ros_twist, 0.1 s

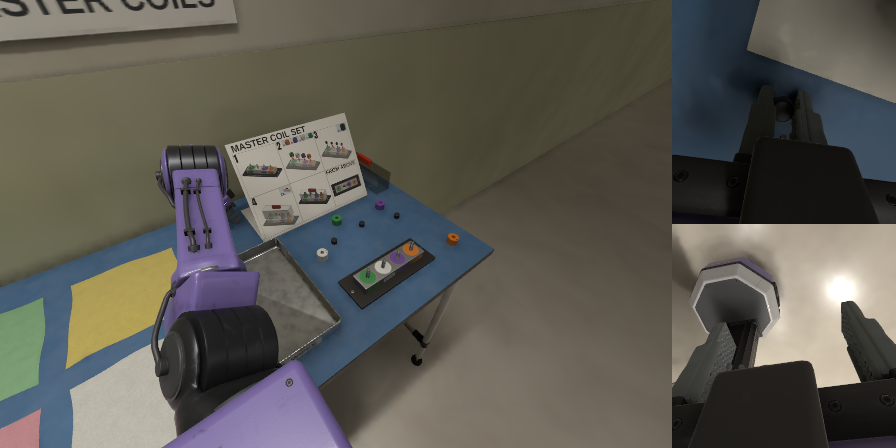R 374 -353 198, 0 0 -100, 0 -100 0, 94. L 221 831 17, 31 6 -95, 18 -98 0, 18. Base. Head 55 42. Camera 98 69 614, 43 61 -67, 82 -57 0

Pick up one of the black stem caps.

right_twist: {linear: {x: 0.000, y: 0.000, z: 0.000}, angular: {x: 0.00, y: 0.00, z: 0.00}}
right_gripper: {position: 0.094}
left_twist: {linear: {x: 0.000, y: 0.000, z: 0.000}, angular: {x: 0.00, y: 0.00, z: 0.00}}
left_gripper: {position: 0.000}
cmd_vel: {linear: {x: 0.000, y: 0.000}, angular: {z: 0.00}}
head: {pan: 0.00, tilt: 0.00}
